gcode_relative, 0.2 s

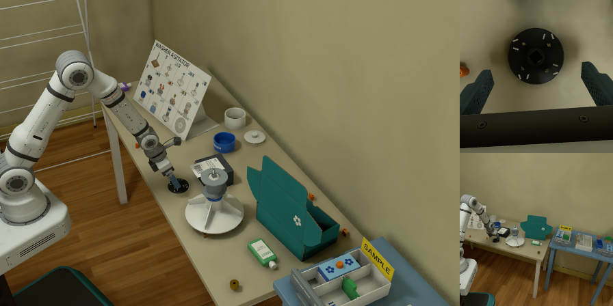R 553 -180 60, 34 -12 -93, -35 -94 0, 101. Base. Camera -398 -1410 1409, 56 54 -62, 70 -71 1

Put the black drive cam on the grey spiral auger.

G91 G1 X15.0 Y-5.4 Z-22.6
